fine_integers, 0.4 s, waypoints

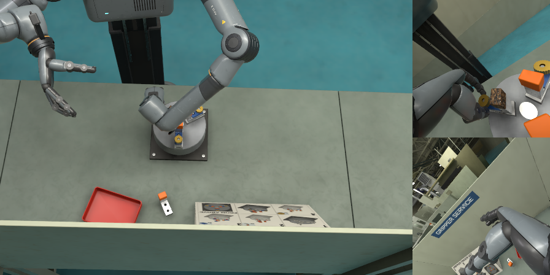R 517 -136 628, 47 85 -22, 81 -52 -28, 96, tips 17 -13 122, 29 106 123, 6 107 125, -18 107 121. L 339 57 146, 0 0 -100, 100 -7 0, 14, tips 15 -25 124, 25 -66 125, 6 -45 64, -13 -42 57. Camera 1108 42 1641, -38 10 -92, 15 99 5
51724,-13566,62774,-18372,-7519,-12398,9600,1685,-1260,12197,2906,10596,12350,560,10688,12460,-1797,10679,12108,33934,5733,14623,-22916,-21425,-21,1424,1458,-2458,12361,2519,-6552,12491,560,-4512,6352,-1347,-4191,5651

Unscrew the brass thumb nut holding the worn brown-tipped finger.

51713,-13799,62762,-18363,-7506,-12406,9600,1683,-1259,12197,2905,10594,12350,560,10686,12460,-1797,10676,12109,33777,5915,14662,-29668,-10238,-112,1984,1511,-2109,12352,2522,-7091,12492,560,-4446,6924,-1347,-4040,6224
